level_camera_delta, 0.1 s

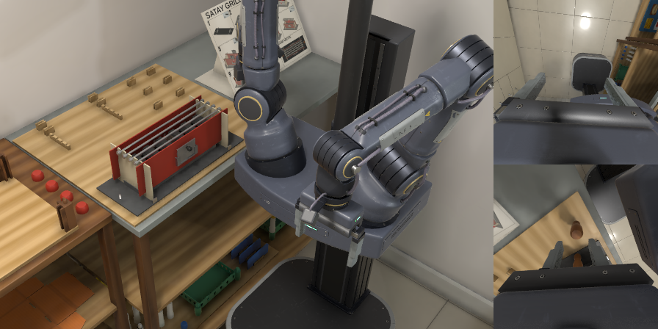R 25 1062 1566, -1 100 0, 38 0 -93, 46. L 169 902 833, 0 100 0, -77 0 64, 110. Base. Camera 1178, 1 64 76, 100 -2 0

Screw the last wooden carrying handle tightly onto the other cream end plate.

R508507502501486500500 L500500500500500500500
